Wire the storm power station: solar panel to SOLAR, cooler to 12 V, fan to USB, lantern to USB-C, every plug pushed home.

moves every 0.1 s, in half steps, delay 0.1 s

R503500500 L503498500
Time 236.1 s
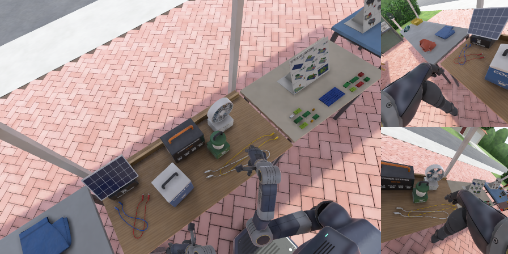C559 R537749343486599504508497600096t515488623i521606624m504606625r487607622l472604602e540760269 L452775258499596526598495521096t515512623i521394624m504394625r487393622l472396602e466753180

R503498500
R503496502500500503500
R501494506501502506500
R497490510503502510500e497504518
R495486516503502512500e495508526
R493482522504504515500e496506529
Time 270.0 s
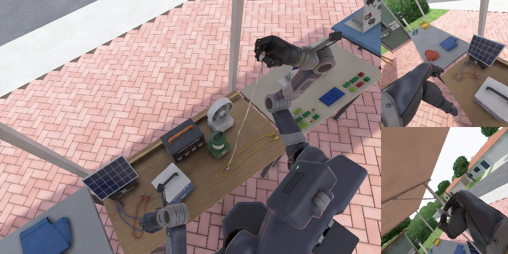C559 R534615376423487438444466576002t518534606i519556608m506546562r489543556l478542551e573707399 L432733286496597526594495533096t515512623i521394624m504394625r487393622l472396602e455711209

hold
hold
hold
hold
hold
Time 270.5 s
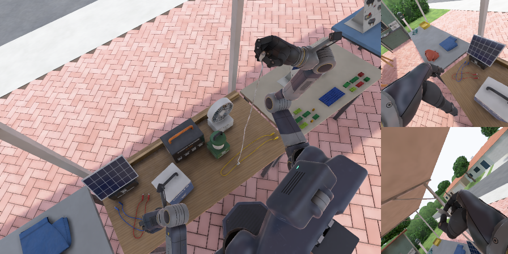C559 R534615376423487438444466576002t518534606i519556608m506546562r489543556l478542551e573707399 L432733286496597526594495533096t515512623i521394624m504394625r487393622l472396602e455711209

hold
hold
hold
hold
hold
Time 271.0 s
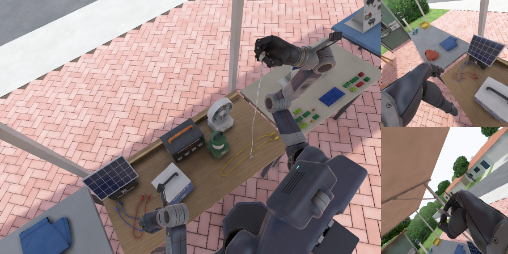C559 R534615376423487438444466576002t518534606i519556608m506546562r489543556l478542551e573707399 L432733286496597526594495533096t515512623i521394624m504394625r487393622l472396602e455711209

hold
hold
hold
hold
hold
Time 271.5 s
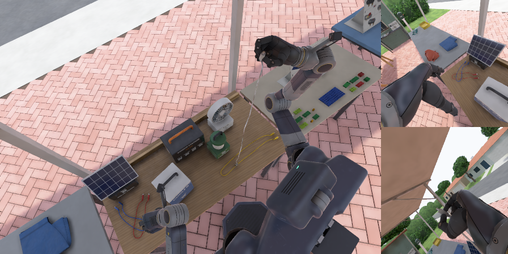C559 R534615376423487438444466576002t518534606i519556608m506546562r489543556l478542551e573707399 L432733286496597526594495533096t515512623i521394624m504394625r487393622l472396602e455711209

hold
hold
hold
hold
hold
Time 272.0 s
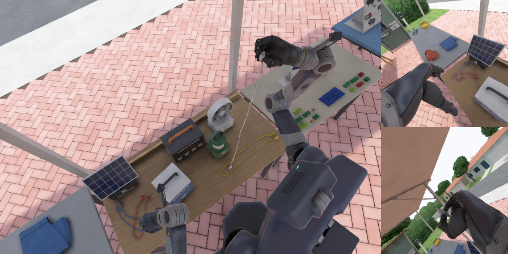C559 R534615376423487438444466576002t518534606i519556608m506546562r489543556l478542551e573707399 L432733286496597526594495533096t515512623i521394624m504394625r487393622l472396602e455711209

hold
hold
hold
hold
hold
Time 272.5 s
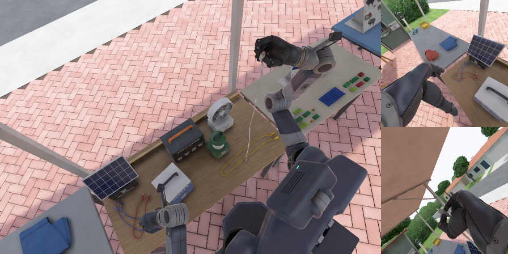C559 R534615376423487438444466576002t518534606i519556608m506546562r489543556l478542551e573707399 L432733286496597526594495533096t515512623i521394624m504394625r487393622l472396602e455711209

hold
hold
hold
hold
hold
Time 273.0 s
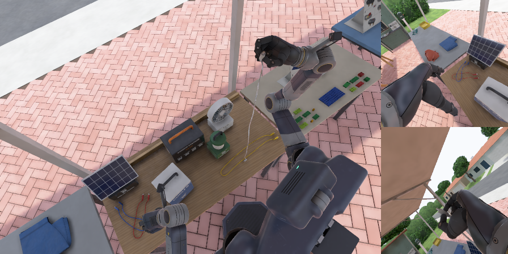C559 R534615376423487438444466576002t518534606i519556608m506546562r489543556l478542551e573707399 L432733286496597526594495533096t515512623i521394624m504394625r487393622l472396602e455711209

hold
hold
hold
hold
hold
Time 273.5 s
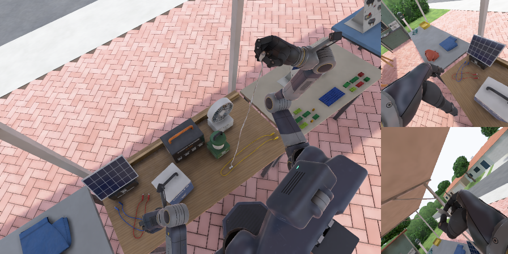C559 R534615376423487438444466576002t518534606i519556608m506546562r489543556l478542551e573707399 L432733286496597526594495533096t515512623i521394624m504394625r487393622l472396602e455711209

hold
hold
hold
hold
hold
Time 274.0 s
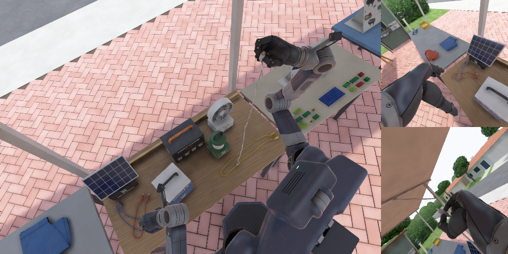C559 R534615376423487438444466576002t518534606i519556608m506546562r489543556l478542551e573707399 L432733286496597526594495533096t515512623i521394624m504394625r487393622l472396602e455711209

hold
hold
hold
hold
hold
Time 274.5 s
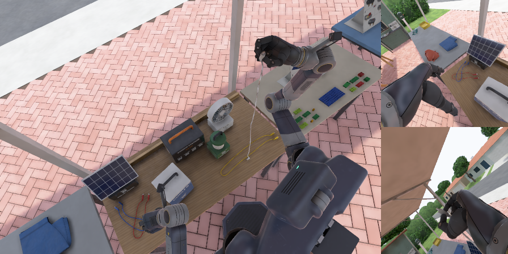C559 R534615376423487438444466576002t518534606i519556608m506546562r489543556l478542551e573707399 L432733286496597526594495533096t515512623i521394624m504394625r487393622l472396602e455711209

hold
hold
hold
hold
hold
